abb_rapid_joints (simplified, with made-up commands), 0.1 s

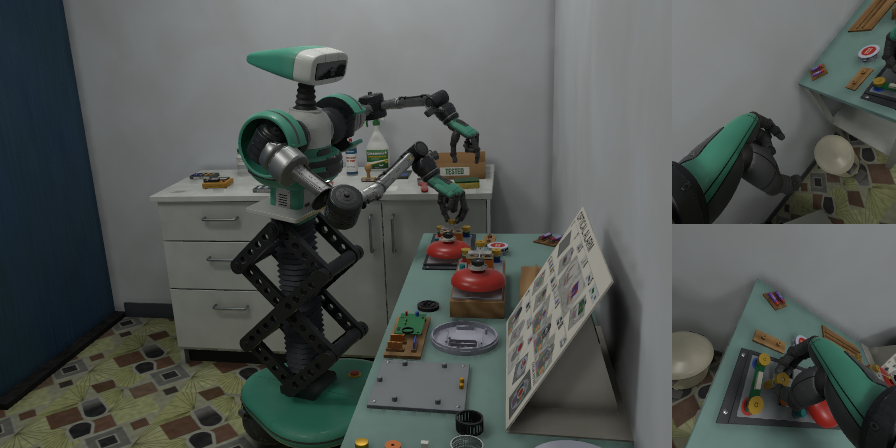R joints 63 11 -68 102 21 -99 71, 486 68 76, 0 1 -100, 100 -2 0, 14, tips 12 32 124, 24 59 124, 6 65 125, -9 41 57, -22 41 51. L joints 86 100 -70 127 81 -62 26, 433 364 193, 1 0 -100, -100 9 -1, 41, tips 15 -9 125, 15 -85 126, 6 -43 74, -10 -40 66, -21 -39 59. Torso joints 239. Base. Camera 1155 -1819 648, -47 84 -28, 88 47 -7
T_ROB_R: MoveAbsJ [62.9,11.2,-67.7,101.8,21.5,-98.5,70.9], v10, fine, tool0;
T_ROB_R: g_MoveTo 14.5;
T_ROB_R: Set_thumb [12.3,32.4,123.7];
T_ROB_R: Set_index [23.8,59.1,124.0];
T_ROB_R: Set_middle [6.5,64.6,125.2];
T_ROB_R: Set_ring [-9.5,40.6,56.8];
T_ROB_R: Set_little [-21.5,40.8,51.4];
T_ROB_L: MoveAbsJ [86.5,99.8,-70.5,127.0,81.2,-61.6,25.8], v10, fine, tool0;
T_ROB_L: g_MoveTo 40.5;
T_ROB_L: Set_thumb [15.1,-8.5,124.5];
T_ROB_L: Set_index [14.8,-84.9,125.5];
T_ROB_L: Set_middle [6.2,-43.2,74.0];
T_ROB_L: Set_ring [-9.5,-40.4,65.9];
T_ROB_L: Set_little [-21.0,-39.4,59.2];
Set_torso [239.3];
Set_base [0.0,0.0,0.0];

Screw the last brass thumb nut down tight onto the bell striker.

T_ROB_R: MoveAbsJ [63.8,9.4,-68.4,100.2,20.6,-101.9,75.6], v80, fine, tool0;
T_ROB_R: g_MoveTo 0.0;
T_ROB_R: Set_thumb [21.3,57.3,113.7];
T_ROB_R: Set_index [22.4,52.2,121.4];
T_ROB_R: Set_middle [5.5,50.1,119.0];
T_ROB_R: Set_ring [-10.0,41.6,56.3];
T_ROB_R: Set_little [-21.2,40.8,51.1];
T_ROB_L: MoveAbsJ [86.6,99.8,-70.3,127.1,81.3,-61.8,25.8], v10, fine, tool0;
T_ROB_L: g_MoveTo 40.4;
T_ROB_L: Set_thumb [15.1,-8.6,124.5];
T_ROB_L: Set_index [14.9,-85.1,125.6];
T_ROB_L: Set_middle [6.2,-43.2,74.1];
T_ROB_L: Set_little [-21.7,-39.3,59.1];
Set_base [0.0,0.1,0.0];
